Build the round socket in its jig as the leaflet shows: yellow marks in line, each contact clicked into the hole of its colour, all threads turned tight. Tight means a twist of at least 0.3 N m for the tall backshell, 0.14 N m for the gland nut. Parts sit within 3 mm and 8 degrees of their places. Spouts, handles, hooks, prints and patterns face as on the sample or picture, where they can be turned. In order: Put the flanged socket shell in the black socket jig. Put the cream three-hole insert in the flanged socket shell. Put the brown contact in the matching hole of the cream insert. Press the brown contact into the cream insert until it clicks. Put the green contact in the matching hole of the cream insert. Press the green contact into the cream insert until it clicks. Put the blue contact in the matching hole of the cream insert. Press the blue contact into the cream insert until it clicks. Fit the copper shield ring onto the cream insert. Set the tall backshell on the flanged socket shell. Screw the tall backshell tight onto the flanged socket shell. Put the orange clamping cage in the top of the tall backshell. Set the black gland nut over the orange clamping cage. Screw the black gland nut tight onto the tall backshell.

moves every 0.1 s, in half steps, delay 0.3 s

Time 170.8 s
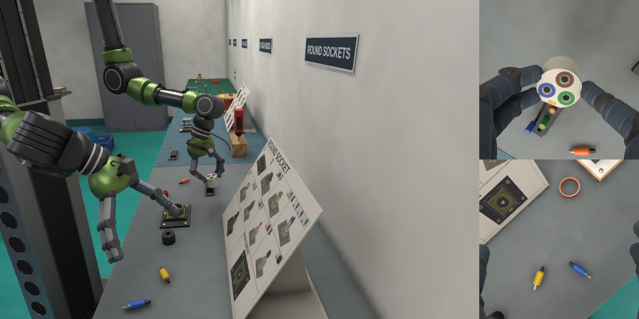C522 R459583366551583475448506415126t500425646i512574647m488574647e356530420 L478607479524596514416528453033t500527644i512477646m488477646e403530514

L472496470498448501500
L472496472498448501500
L470496472496448501500
L472498472495448503500
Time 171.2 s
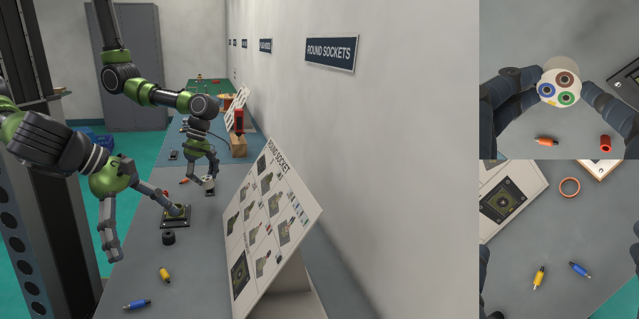C522 R459583366551583475448506415126t500425646i512574647m488574647e356530420 L474607474518596520435527429033t500527644i512477646m488477646e400531514

L470498472493448502500
L470498472493450502500
L468498471493450502500
L468500471493450502500
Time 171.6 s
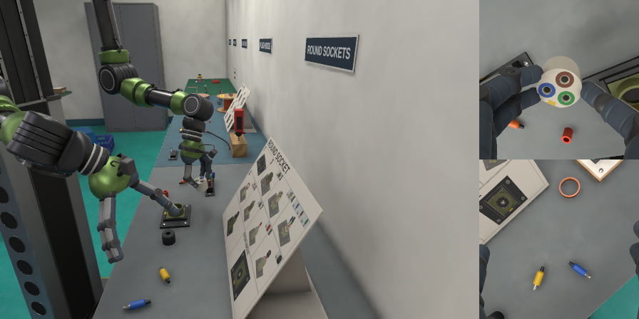C522 R459583366551583475448506415126t500425646i512574647m488574647e356530420 L470606470512597522455525414033t500527644i512477646m488477646e398531515

L468500471491448502500
L468502473492448500500
L468502473490450499500
L465504475490450499500
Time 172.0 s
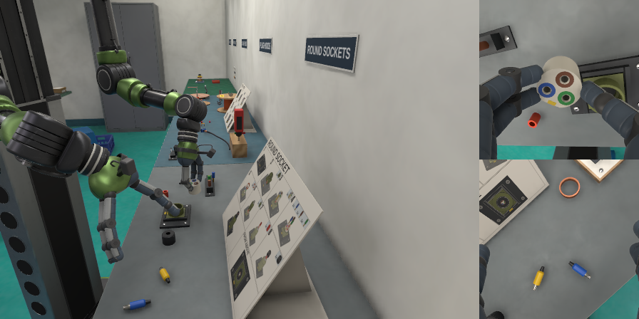C522 R459583366551583475448506415126t500425646i512574647m488574647e356530420 L465607465504598521480522404033t500527644i512477646m488477646e396531516

L466504473488450499500
L463506474486450498500
L466508473484452496500
L465512475483452496500
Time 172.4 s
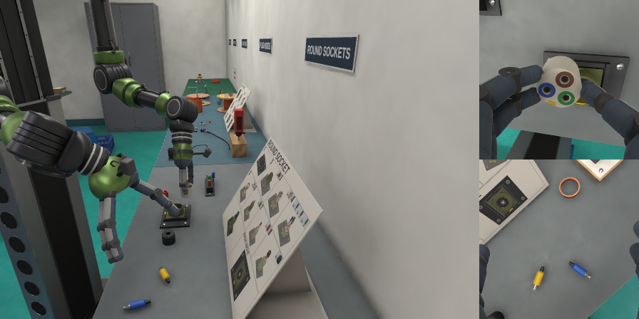C522 R459583366551583475448506415126t500425646i512574647m488574647e356530420 L459607460498599516511516402033t500527644i512477646m488477646e391531519

L468516479485460494500
L475520485487470495500
L485518492491482496500
hold
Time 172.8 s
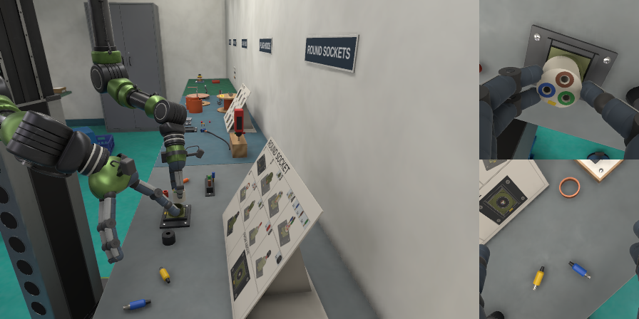C522 R459583366551583475448506415126t500425646i512574647m488574647e356530420 L455609456497600508534509406033t500527644i512477646m488477646e388531522

hold
hold
hold
hold
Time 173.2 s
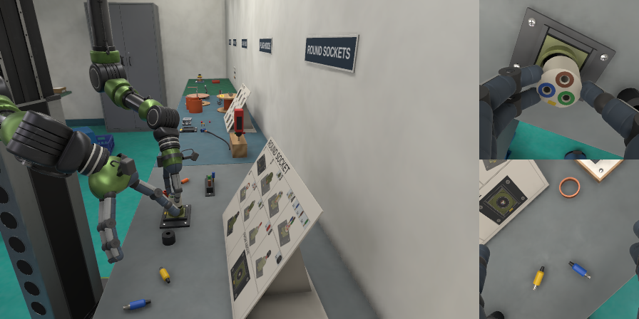C522 R460583366551583475448506415126t500425646i512574647m488574647e356530420 L452612454498600503544503410033t500527644i512477646m488477646e385531525

L496502501502500500500
L495504503501498502500
L495508503
L497510503501498502500
L498512501
L498512501
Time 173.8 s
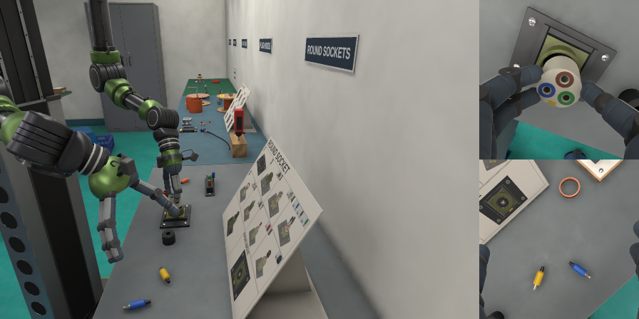C522 R459583366551583475448506415126t500425646i512574647m488574647e356530420 L452612454498600503544504410033t500527644i512477646m488477646e385531525

L498512501
L498512501
L498512501
L498512501
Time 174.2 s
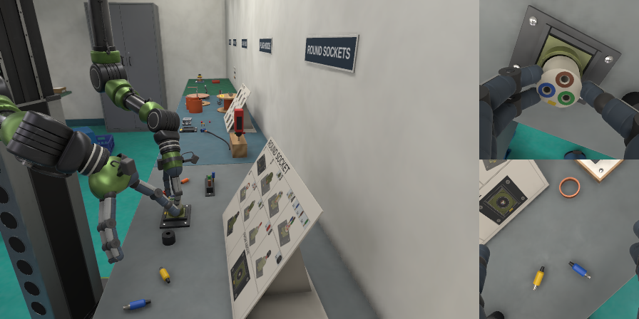C522 R460583366551583475448506415126t500425646i512574647m488574647e356530420 L452615455497600504545505411033t500527644i512477646m488477646e386531524

L498512501t500482494i500516494m500517494
L500512502
L500512502
L498512501
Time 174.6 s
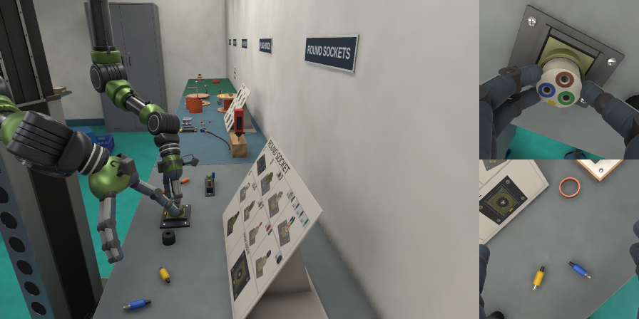C522 R460583366551583475448506415126t500425646i512574647m488574647e356530420 L452617455497600504545505411033t500527644i512477646m488477646e386531524

hold
hold
hold
hold
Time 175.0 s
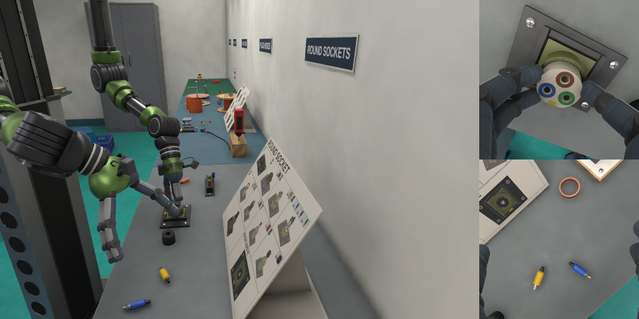C522 R460583366551583475448506415126t500425646i512574647m488574647e356530420 L452619455497600504545505411033t500527644i512478646m488477646e387531523

L500500500500498500500t500490498i500508498m500508498
L500500500500496500500t500499500i500501500m500501500
Lt500501500i500499500m500499500
L498498501t500503500i500497500m500497500
Lt500503500i500497500m500497500
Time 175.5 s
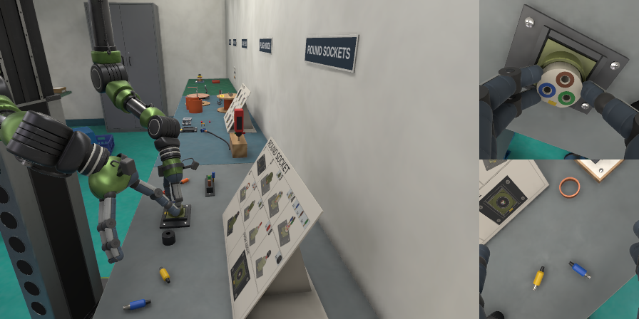C522 R459583366551583475448506415126t500425646i512574647m488574647e356530420 L452619455497600504545505411034t500528645i512477647m488476646e387531523

Lt500506500i500491500m500492500
L498494501
L498488501t500502501i500494500
L498484501
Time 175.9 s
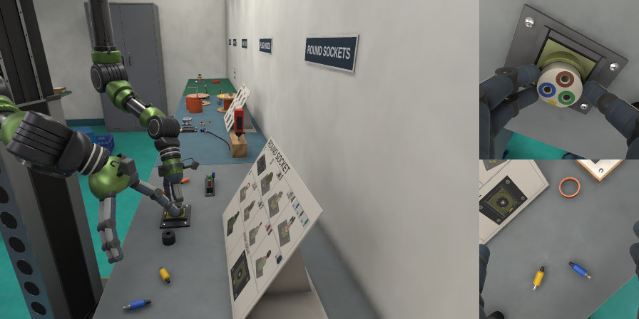C522 R460583366551583475448506415126t500425646i512574647m488574647e356530420 L452619455497600504546505411042t500532645i512473647m488472647e387531523

L498482501
hold
hold
hold
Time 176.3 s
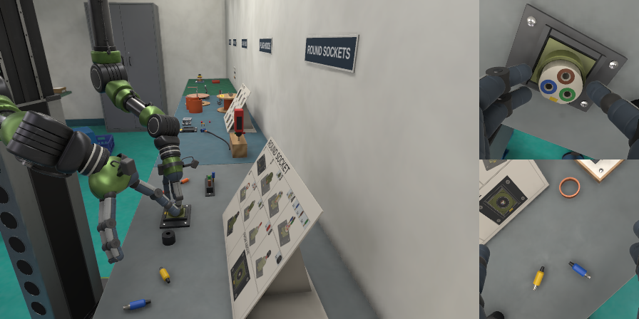C522 R460583366551583475448506415126t500425646i512574647m488574647e356530420 L452618455497600504546505411050t500534646i512467647m488467647e387531524

L500498500
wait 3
L499490504t500495500i500504500m500504500
L504482509500498500500i500505500m500505500
L514472526500494498500i500505500m500505500
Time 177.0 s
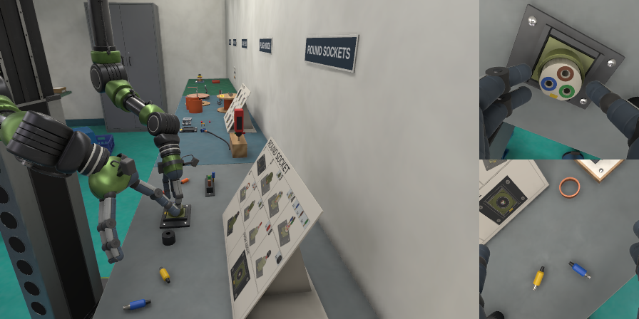C522 R460583366551583475448506415126t500425646i512574647m488574647e356530420 L452617455497600504546505411050t500534646i512467647m488467647e386531524

L525468548502490499500t500494498i500504499m500504499
L541468572505484497500t500499500i500502500m500501500
L553472592505478497500
L562478606507474498500
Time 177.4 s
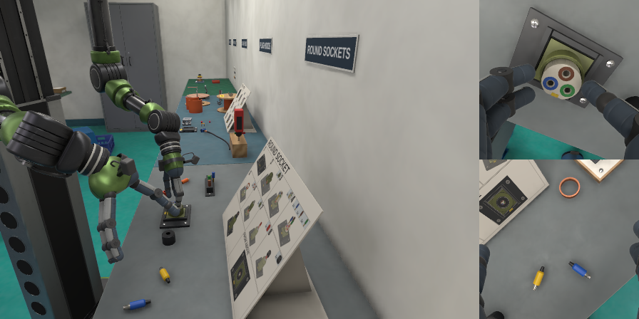C522 R460583366551583476448506415126t500425646i512574647m488574647e356530420 L453614457497600504548505412041t500529646i512471647m488472647e385531525

L566486614507474498500t500501500
L565496616507474498500
L566502612507474498500
L559510602507476498500
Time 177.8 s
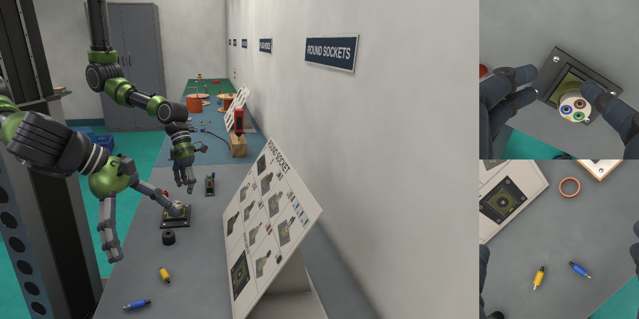C522 R459583366551583476448506415126t500425646i512574647m488574647e356530420 L461610468497600506556506417039t500528646i512473647m488472647e382531525

L550516587507480498500
L536520563504486499500
L523520539504490499500
L509514521
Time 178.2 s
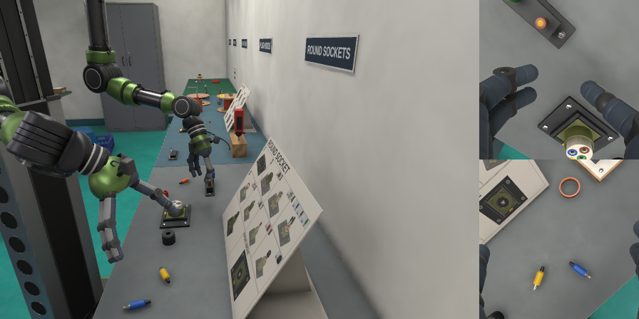C522 R460583366551583476448506415126t500425646i512574647m488574647e356530420 L471610486497600508567508426039t500529646i512473647m488472647e382531522

L502508509
hold
hold
hold
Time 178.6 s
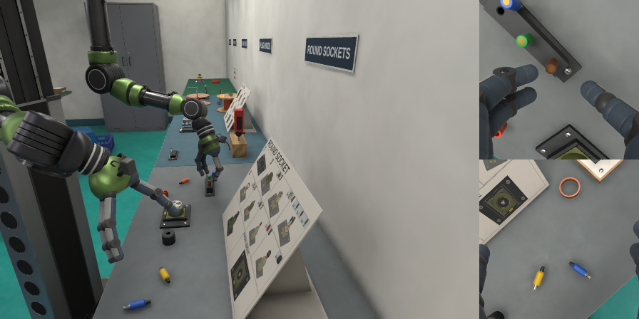C522 R460583366551583475448506415126t500425646i512574647m488574647e356530420 L476613494497599510572509431039t500529646i512473647m488472647e385531521

L495504503t500496500i500504500m500504500
L492510506t500495500i500505500m500505500
L489524510t500495500i500505500m500505500
L489534510498500500500t500495500i500505500m500505500
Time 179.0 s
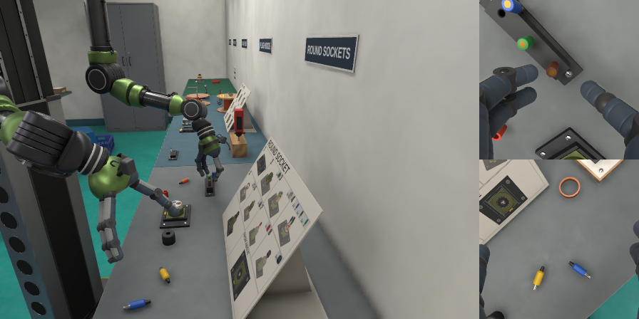C522 R459583366551583475448506415126t500425646i512574647m488574647e356530420 L476613495497599511572510432039t500529646i512473647m488472647e385531521

L490536506t500495500i500505500m500505500
L495530503t500495500i500505500m500505500
L498518501t500495500i500505500m500505500
Lt500495500i500505500m500505500
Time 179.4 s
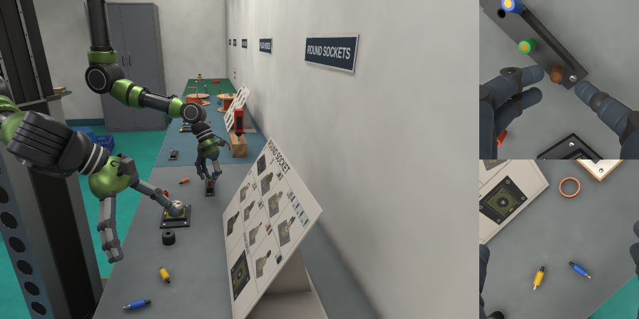C522 R459583366551583475448506415126t500425646i512574647m488574647e356530420 L475618496497599510572509432025t500521645i512480647m488479647e385531521

Lt500495500i500505500m500505500
Lt500495500i500505500m500505500
Lt500495500i500505500m500505500
Lt500495500i500505500m500505500
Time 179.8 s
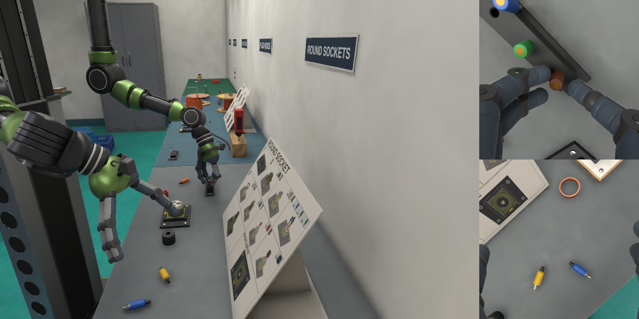C522 R460583366551583475448506415126t500425646i512574647m488574647e356530420 L475621496497599510572509432014t500516645i512485647m488485647e386531520

Lt500497500i500501500m500505500
Lt500501500m500505500
Lm500505500
Lt500497499i500504499m500501500
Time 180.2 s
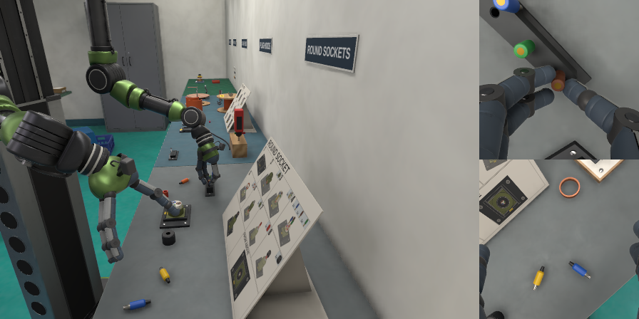C522 R459583366551583475448506415126t500425646i512574647m488574647e356530420 L475620496497599510572509432006t500511646i512488648m488489647e385531520

L498488501t500493497i500506498m500502498
L498474500t500492497m500502498
L497452497t500494498i500507498
L493432488500504500500
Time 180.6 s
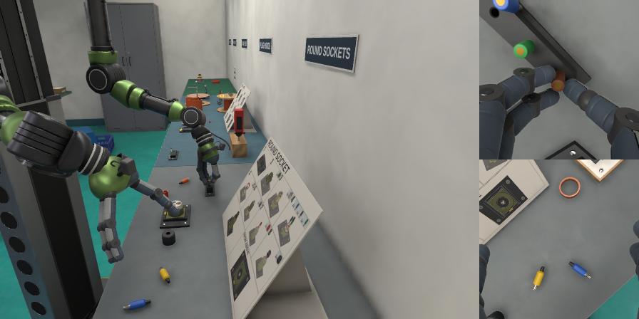C522 R460583366551583475448506415126t500425646i512574647m488574647e356530420 L475620496497599510572509432003t500511645i512488647m488494646e385531520

L478422464500510500500i500508497
L463420433500516500500
L450430403500524500500
L439444383500528500500
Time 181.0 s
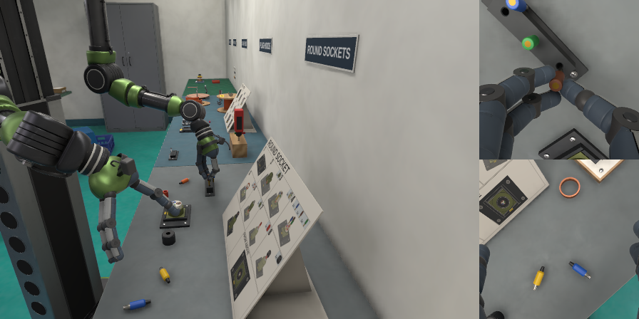C522 R460583366551583475448506415126t500425646i512574647m488574647e356530420 L474613495497599510572509431001t500509645i512488648m488495645e383531521

L434462372500530500500
L433476367500532500500
L434490372500530502500
L439504381498528501500
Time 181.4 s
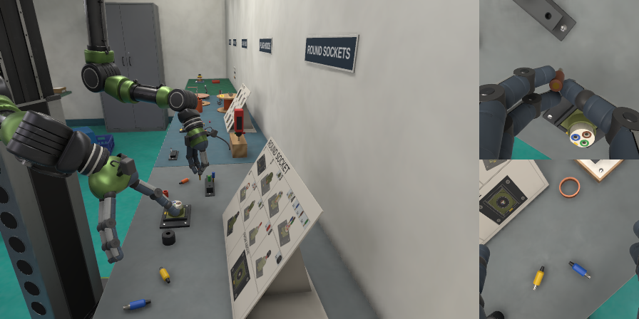C522 R459583366551583475448506415126t500425646i512574647m488574647e356530420 L465602477499599511561509421001t500509645i512488647m488495645e380530525

L451520407498522501500
L465534435498516501500
L480538464
L489538485
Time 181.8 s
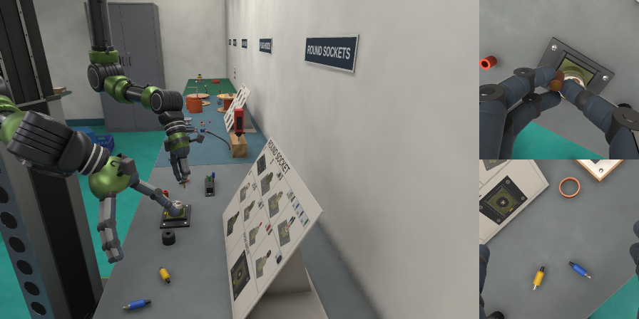C522 R460583366551583475448506415126t500425646i512574647m488574647e356530420 L456601458500599511548510413001t500509645i512488647m488495645e385531525

L495526497
L498514500
hold
hold
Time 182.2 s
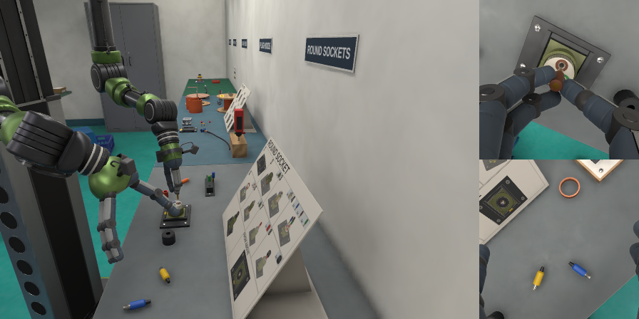C522 R460583366551583475448506415126t500425646i512574647m488574647e356530420 L454607454500599511544509411001t500509645i512488647m488495645e387531524

hold
L498500501
L498502501502500499500
L498506501505500497500
L500508500
L500510500
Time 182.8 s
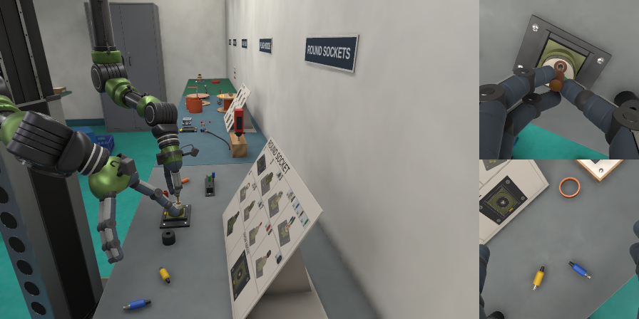C522 R460583366551583476448506415126t500425646i512574647m488574647e356530420 L454608454500599510544509411001t500509645i512488647m488495645e387531524

L500512500502500499500
L498514501
L498514501
L498512501t500497499
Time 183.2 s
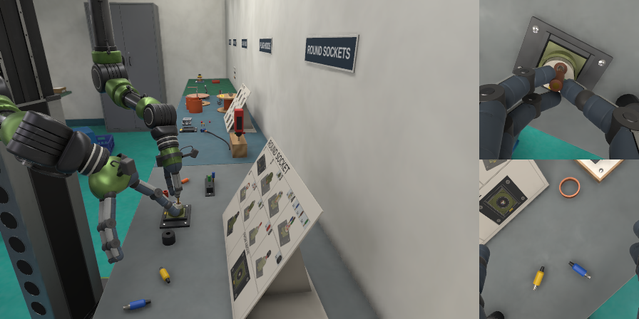C522 R460583366551583475448506415126t500425646i512574647m488574647e356530420 L454609454501599512544511411001t500509645i512488647m488495645e388531523

L498512501
L498512501
L498512501
L498510501
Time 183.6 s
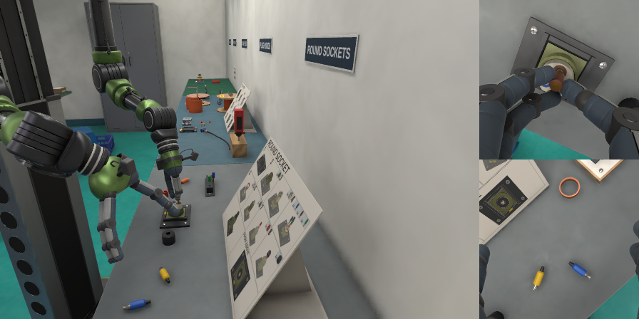C522 R460583366551583475448506415126t500425646i512574647m488574647e356530420 L454612454502599513544511411001t500510645i512488647m488495645e388531523

hold
hold
hold
hold
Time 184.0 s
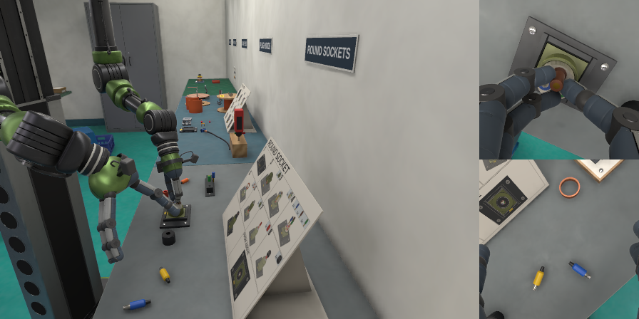C522 R460583366551583475448506415126t500425646i512574647m488574647e356530420 L454614454502599513544511411001t500510645i512488647m488495645e389531522

L500500500500498500500t500498499i500504498
Lt500499500i500501500
Lt500501500i500498500m500498500
L498498501500498500500t500503500i500497500m500497500
L498498501t500504500i500496500m500495501
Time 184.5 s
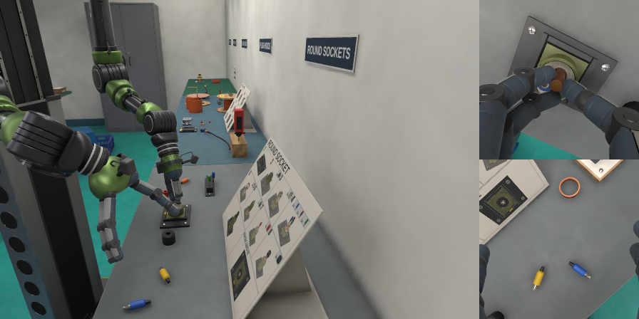C522 R459583366551583475448506415126t500425646i512574647m488574647e356530420 L454614454502599513545511411002t500510645i512488647m488495645e389531522

Lt500505500i500496500m500493501
L498488501i500499499m500493501
L498480501m500494501
L498472508496500501500
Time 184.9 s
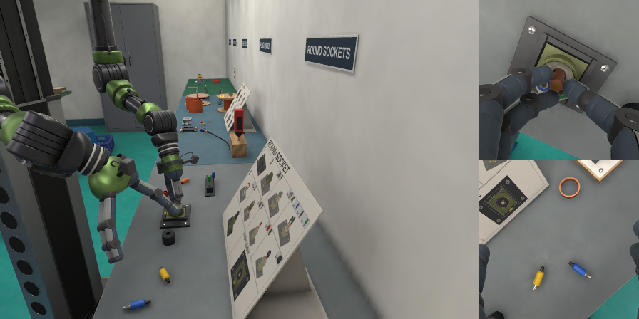C522 R460583366551583476448506415126t500425646i512574647m488574647e356530420 L454614454501599513546511412007t500513646i512485648m488493645e389531522

L497472514489502501500
L496480526483504502500
L494488533477504502500
L495502530481502501500m500499500
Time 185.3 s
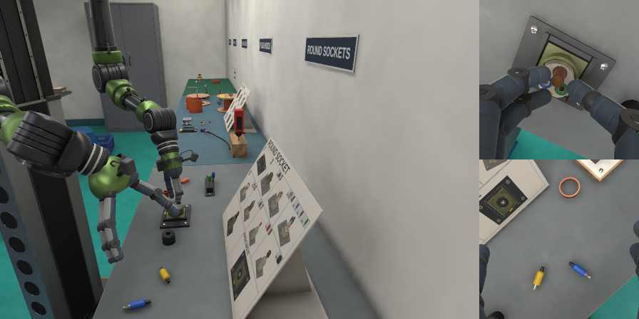C522 R459583366551583476448506415126t500425646i512574647m488574647e356530420 L454611454501599512546510412014t500516646i512484647m488486646e387531523

L495512519487502501500
L498522510494500500500
L499526504
L497532503
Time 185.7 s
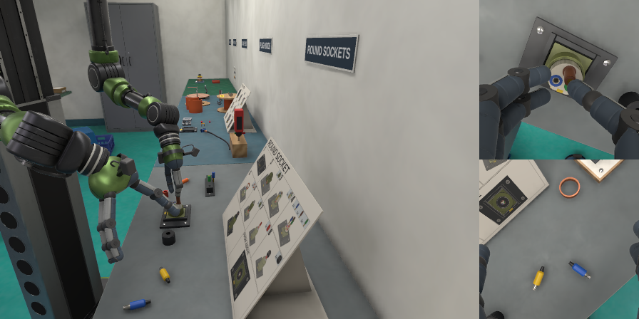C522 R459583366551583475448506415126t500425646i512574647m488574647e356530420 L453610458500600502544502410015t500516646i512484647m488485646e382530527

L497536505t500503501
Lt500505502
Lt500507504
L493526511t500509505
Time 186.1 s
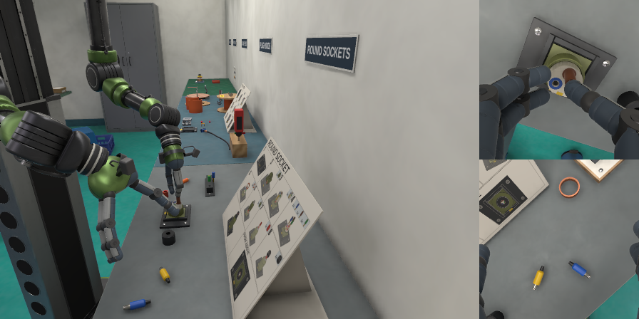C522 R459583366551583475448507415126t500425646i512574647m488574647e356530420 L454611458501600499544498410012t500513643i512484647m488484646e382530527

L493518513t500510506
L493506511t500512507
L493494511t500512507
L494490507t500512506
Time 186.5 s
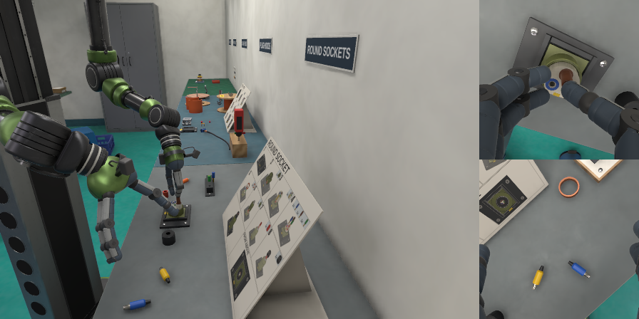C522 R459583366551582475448507415126t500425646i512574647m488574647e356530420 L454611457501600498544497410010t500511642i512484647m488484646e382530527

L497488503
Lt500508502
Lt500501499
L498496500t500494497
